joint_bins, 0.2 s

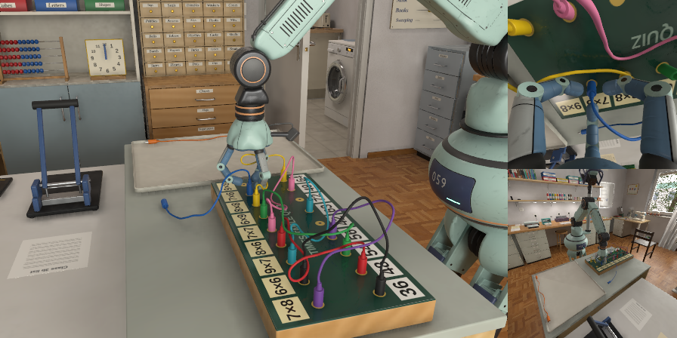R joints 5 44 88 1 42 -50, 554 -47 63, 1 0 -100, 71 70 0, 30, tips 0 -22 133, 22 11 132, -19 11 132. Torso joints 302. Base. Camera 768 777 436, -24 -90 -37, -96 26 0

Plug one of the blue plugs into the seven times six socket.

128 127 128 128 129 128 56 128 128 128 128 128 128 129 128 128 128 128 128 128
